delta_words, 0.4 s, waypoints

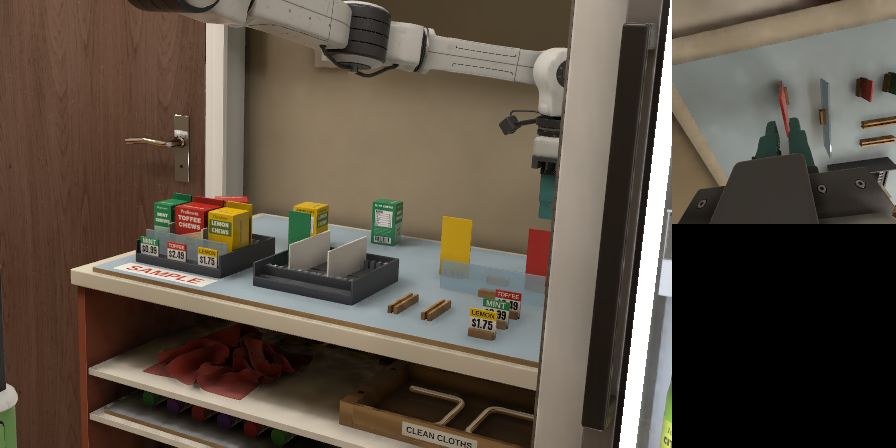R 361 288 1438, 0 100 0, -48 0 -88, 16. Base. Camera 436, 1 22 98, 100 -4 0

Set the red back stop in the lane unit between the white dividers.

R down 42 tipaway 0 B500500500
